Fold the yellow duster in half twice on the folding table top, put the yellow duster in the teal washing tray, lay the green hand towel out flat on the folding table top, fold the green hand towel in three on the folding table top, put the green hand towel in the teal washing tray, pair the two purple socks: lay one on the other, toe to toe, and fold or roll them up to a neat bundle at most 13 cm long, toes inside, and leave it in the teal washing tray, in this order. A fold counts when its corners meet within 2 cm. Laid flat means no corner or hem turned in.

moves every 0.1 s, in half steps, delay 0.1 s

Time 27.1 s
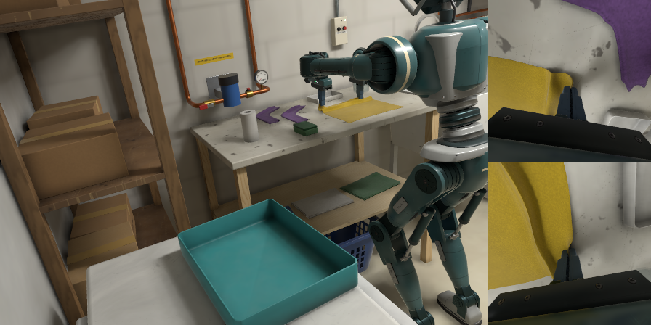C521 R631623715498600505464494593002e699562676 L580619694498600505464494593002e558558619

R510464476
R507474483
R504488491
hold
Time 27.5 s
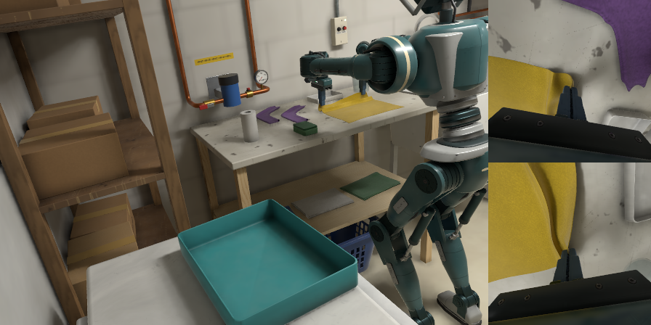C521 R633616711498600506464494593002e703559677 L580618694498600505464494593002e558558619

hold
hold
hold
R502494494 L503492493
R506486490 L506484485502500501500
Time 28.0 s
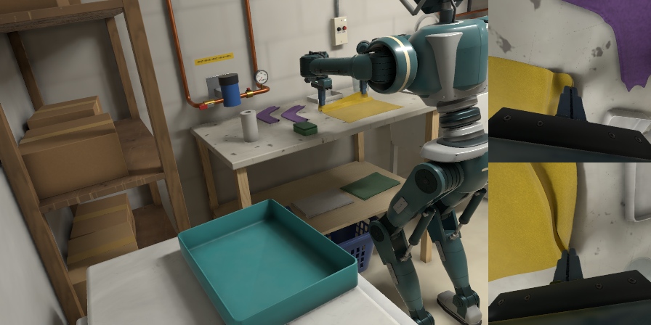C521 R633616711498600505464494593002e703559677 L580618694498600505464494593002e558558619

R511474483502500501500 L510470474
R518466473504498501500 L516460461504498501500
R525460460506498502500 L523454447504498501500
R529458449506500502500e554474500 L527452438506500502500
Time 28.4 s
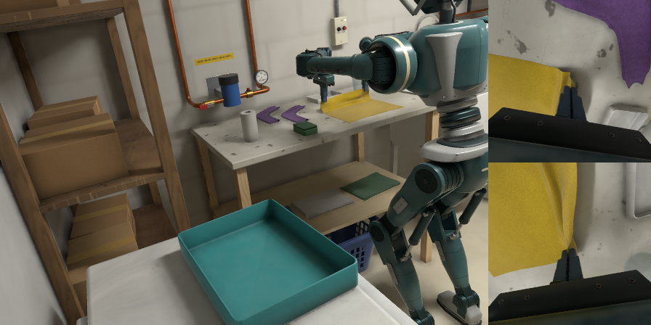C521 R636610705497600507463492593002e711556678 L583611686497600508463491593002e551554613

R533464440507500505500e559474498 L529460428506500502500
R535476434507500503500 L531472424506500502500
R537490431507500503500 L531488422507500503500e468486457
R537502431507500503500 L531500422507500503500
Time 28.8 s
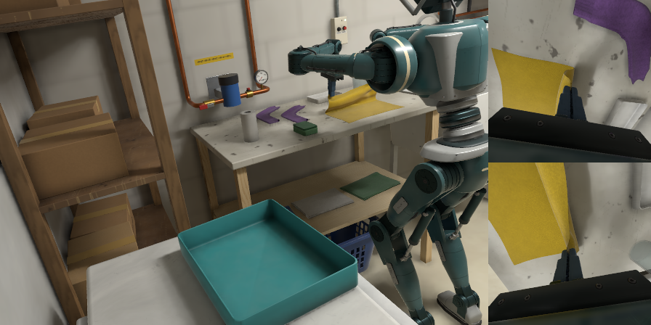C521 R643604694495599513463486592002e720552677 L588604673495599512464487592002e545551606

R535514434507500503500 L530512426506500502500
R530522441506500502500 L526520435506500502500
R524522451504500501500 L522524446506500502500
R519518463504500501500 L516522459
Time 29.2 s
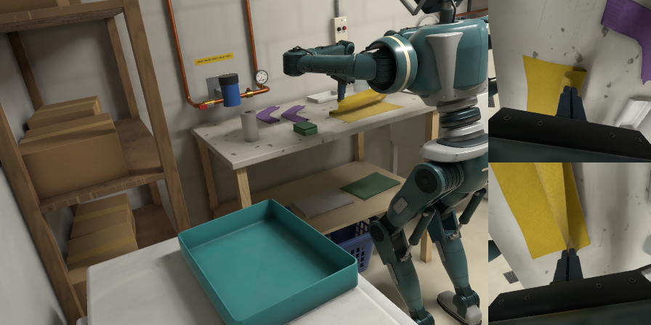C521 R650606679492598519464480591002e730553676 L595605656492598519464480591002e540550599

R514514476 L511516472502500501500
R508510486 L507510483
R502504494501500498500
hold
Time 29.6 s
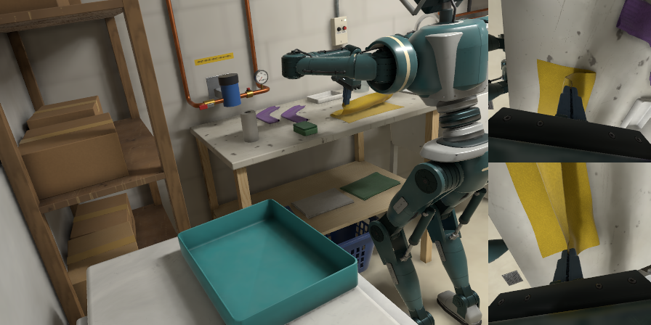C521 R653609673491597520464478591002e733555675 L597609650491597521464477591002e539552597

R500500500 L500500500
hold
hold
R502504494 L500504494
R503510488 L503510486
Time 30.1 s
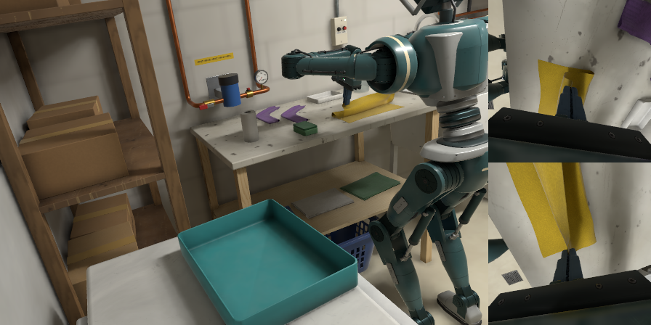C521 R653609673492597521464478590002e732555675 L597609649492597521464477591002e539552597

R504518480502500501500 L504518478502500501500
R504526474 L505524472
R506532474502500501500 L507532473502500501500e496510494
R506534481 L506536479e497512497
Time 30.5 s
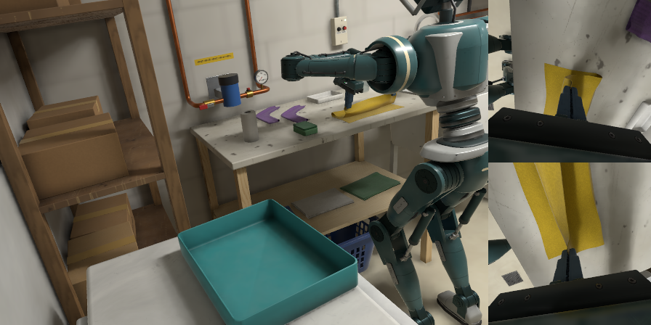C521 R654613669491597522464477590002e732557675 L598613645491597522464477590002e538554595

R504532484e496512500 L505532483e496516499
R505528487e498510499 L504526484e496514499
R504516489e498504499 L504516489e499504502
R504510491500500500528 L505510493500500500528e499502502
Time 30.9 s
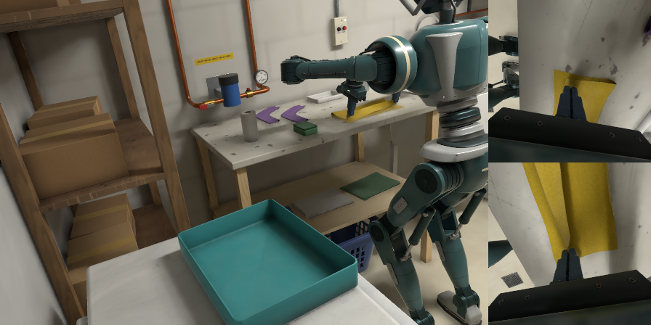C521 R655620664491597522464476590002e732560675 L599620641491597522464476590002e538557595

L501504496e497504497
hold
hold
hold
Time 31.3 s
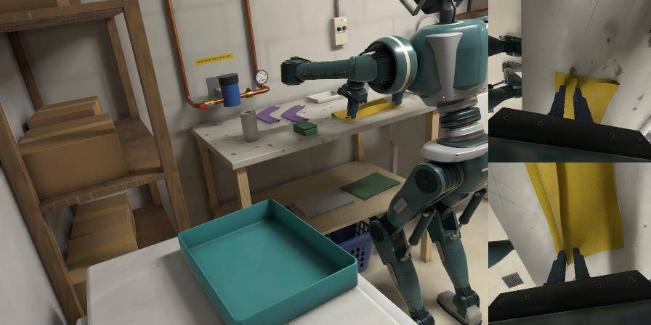C521 R656621664491597522464476590025e732560675 L600621640491597523464476590025e538557595

hold
hold
R503498493496500499500 L504498495494500498500
R506496485489500496500 L508496486489500496500
